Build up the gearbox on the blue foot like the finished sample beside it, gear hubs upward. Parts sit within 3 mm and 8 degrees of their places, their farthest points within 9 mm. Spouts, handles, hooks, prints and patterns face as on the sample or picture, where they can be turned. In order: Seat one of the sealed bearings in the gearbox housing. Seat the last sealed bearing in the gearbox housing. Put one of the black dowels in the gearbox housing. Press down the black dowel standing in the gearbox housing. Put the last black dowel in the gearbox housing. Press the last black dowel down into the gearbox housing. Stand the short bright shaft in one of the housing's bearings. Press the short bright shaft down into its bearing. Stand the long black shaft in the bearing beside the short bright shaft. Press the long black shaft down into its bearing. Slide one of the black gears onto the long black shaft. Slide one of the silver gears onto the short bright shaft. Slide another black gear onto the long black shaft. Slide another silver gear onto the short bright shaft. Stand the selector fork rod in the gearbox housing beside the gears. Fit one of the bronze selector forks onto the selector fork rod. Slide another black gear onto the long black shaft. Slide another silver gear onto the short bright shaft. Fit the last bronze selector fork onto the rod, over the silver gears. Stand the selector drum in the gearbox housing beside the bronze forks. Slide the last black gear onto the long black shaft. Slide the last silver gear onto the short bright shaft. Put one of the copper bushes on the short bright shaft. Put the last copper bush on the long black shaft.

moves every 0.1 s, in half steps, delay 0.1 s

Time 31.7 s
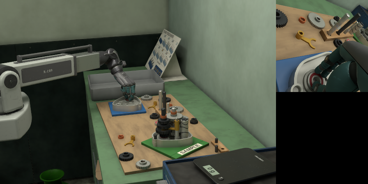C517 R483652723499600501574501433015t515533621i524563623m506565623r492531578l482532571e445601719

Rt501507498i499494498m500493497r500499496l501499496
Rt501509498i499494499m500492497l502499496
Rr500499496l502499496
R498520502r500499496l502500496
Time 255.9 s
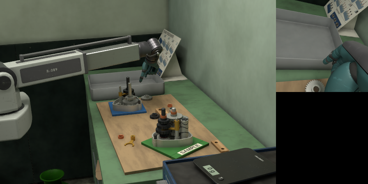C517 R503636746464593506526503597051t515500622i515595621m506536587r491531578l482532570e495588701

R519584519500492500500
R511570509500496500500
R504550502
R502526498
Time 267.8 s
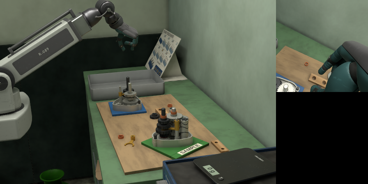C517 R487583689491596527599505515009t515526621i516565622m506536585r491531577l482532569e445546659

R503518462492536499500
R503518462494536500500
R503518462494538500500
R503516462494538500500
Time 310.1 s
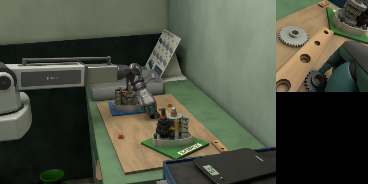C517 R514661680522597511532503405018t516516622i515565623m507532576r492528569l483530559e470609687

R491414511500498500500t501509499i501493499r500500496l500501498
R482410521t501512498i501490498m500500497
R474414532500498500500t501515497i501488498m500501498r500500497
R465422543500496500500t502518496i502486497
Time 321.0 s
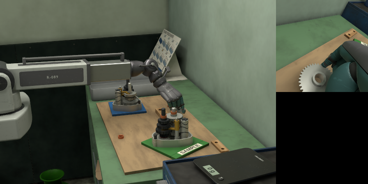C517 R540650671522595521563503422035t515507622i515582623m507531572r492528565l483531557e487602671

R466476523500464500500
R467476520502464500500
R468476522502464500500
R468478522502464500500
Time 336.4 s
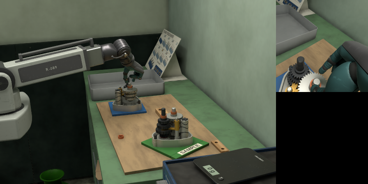C517 R486625709473592528580505559009t515527622i515568623m506535584r491531578l482532569e458582666

Rm500501502
hold
R507504487t500496500i500505500m500500501
R516512469500498500500t500493500i500507500
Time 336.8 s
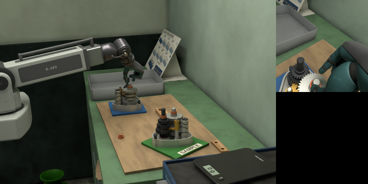C517 R486625709473592528580505560010t515527622i515568623m506537586r491531578l482532570e458582665

R522522444500494500500t500494500
R526532422500492500500
R525536408500492500500
R519538402500494498500
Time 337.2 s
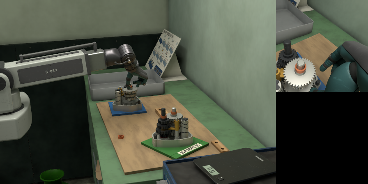C517 R491631696472592527578505563019t515521622i515574623m506536587r491532578l482532570e462586656

R511538399498494498500
R505536399498492500500
R497536400500492500500
R491536400500492498500
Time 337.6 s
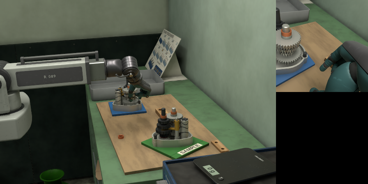C517 R493639674471592526574504567019t515521622i515574623m506536587r491532578l482532570e465592638

R483534401498492500500
R477532401498492500500
R473532404498494500500
R467532402498494500500
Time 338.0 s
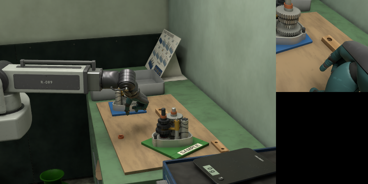C517 R488646652471592525570503571019t515521622i515574623m506536587r491532578l482532570e462599621

R461530405498494500500
R459526411498494500500
R462524423498494500500
R472518442500494500500
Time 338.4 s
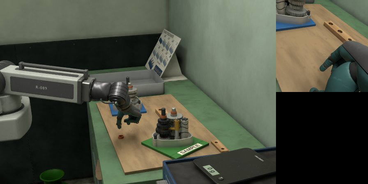C517 R479653632471593523568503574019t515521622i515574623m506536587r491532578l482532570e455604604

R483510463
R495504484
hold
hold
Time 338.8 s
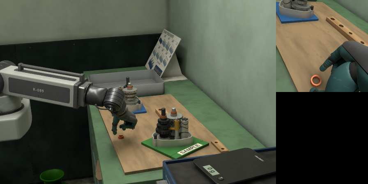C517 R476655625471593523566502575019t515521622i515574623m506536587r491532578l482532570e452606597

hold
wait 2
R502502502
hold
hold
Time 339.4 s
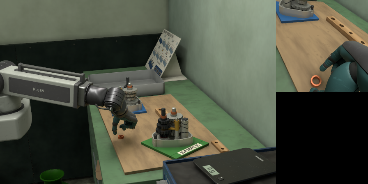C517 R476655626470593523566503575019t515521622i515574623m506536587r491532578l482532570e452606597

hold
R505514508
R509526513
R509532509
R504530504
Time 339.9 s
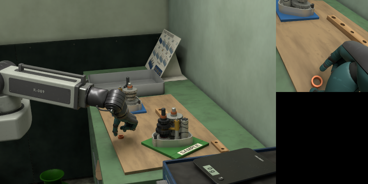C517 R477658627470593523566503575019t515521622i515574623m506536587r491532578l482532570e453608598

R502518500
hold
hold
Rt500502500
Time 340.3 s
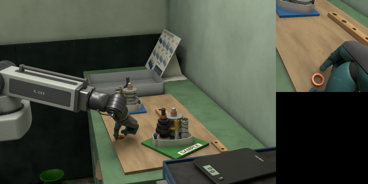C517 R477661627470593523566503575019t515521622i515575623m506536587r491532578l482532570e453611599

Rt500506500i500496500
Rt500509500i500493500
Rt500512500i500490500
Ri500490499
R502504502t499505499i500498500m500500499l501500500
Rt500509497i501493499m500499497r500499496l501499498
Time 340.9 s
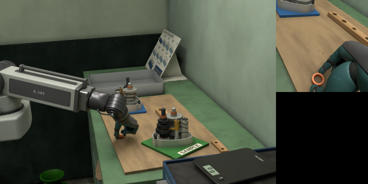C517 R477661627470593523566503575008t516528623i515566623m506536587r491532578l482532570e453611599

Rt500512496i501491498m500498496l502499496
R502504502500500500500m500498496r500499496
Rt500512497i501491498m500498496r500499496l502499496
Rm500498496r500499496l501499496
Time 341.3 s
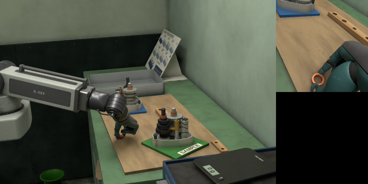C517 R477661627470593522566503575005t516529622i516563622m506535583r491531575l483531567e453611599

Rm500499496r500499496l501499496
Rm500499496r500499496l501499496
R502500502m500499496r500499496l501500496
R502480502m500499496r500499496
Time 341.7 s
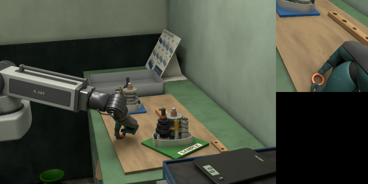C517 R477661627470593522566503575004t516529622i516563622m506533579r492529571l483530562e453611599

R502456506t500510497i501492498m500499496r500499496
R507436520t500506498i500495499m500500496r500500496l500501499
R513428539m500501498r500501498l500501501
R519438563t501505499m500501501l500501503
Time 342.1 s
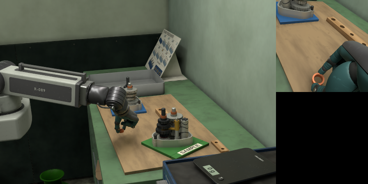C517 R478653629470593522566503575003t515530622i515564622m507532574r492528568l484530558e453604600

R524454580t501506499i501493499
R527464592t501507498i501492498m500500501l500500502
R527468594t501509497i501491498m500500499r500500497l501500500
R523470595t501510497i501491498m500500497r500500496l501500499
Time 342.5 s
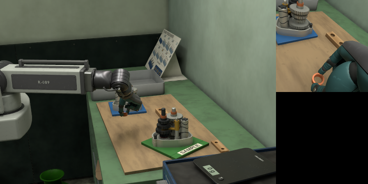C517 R482641646470593522566504575004t516530622i515564623m507533575r492530568l483531560e457595614

R523470595t501511497i501490498l501500498
R519470595m500499497r500500496
R517470597
R513470595m500499498
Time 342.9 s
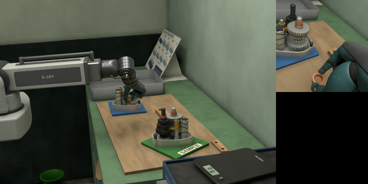C517 R487635667470593522566504575003t516531622i515565622m507533572r492529565l483531557e462590630

R511468595
R505468594
R501466594
R497466594
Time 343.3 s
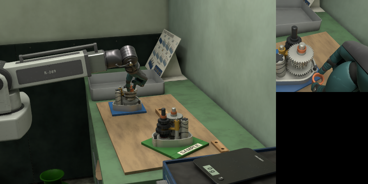C517 R488628688470593522566504575003t516531622i515565623m507532570r492529565l483531557e464584647

R493468593
R490468585
R492474575
R496492554t501508497i501491498
